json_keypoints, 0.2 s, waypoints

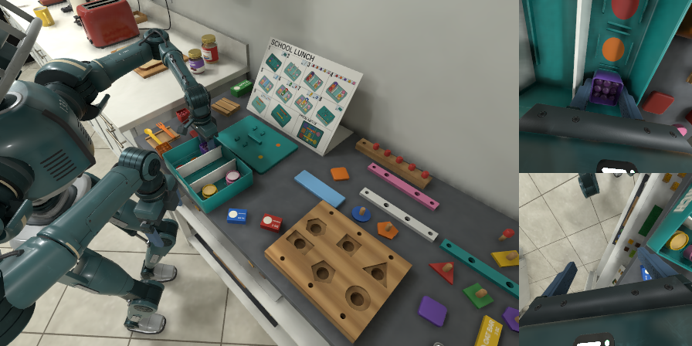R 379 -137 129, 0 1 -100, 16 99 0, 110. L 404 239 35, -1 0 -100, -65 76 1, 46. Base. Camera 641 -516 730, -5 67 -74, 100 3 -3
{"right": {"points": [379.4, -137.4, 249.2, 368.5, -200.9, 128.9, 389.5, -72.6, 129.5]}, "left": {"points": [405.0, 238.4, 155.1, 382.6, 264.0, 35.3, 425.8, 213.9, 34.9]}, "base": [0.0, 0.0, 0.000]}

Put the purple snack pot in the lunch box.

{"left": {"points": [404.8, 238.4, 155.1, 377.5, 269.7, 35.4, 430.5, 208.2, 34.8]}, "base": [0.1, -0.1, 0.000]}
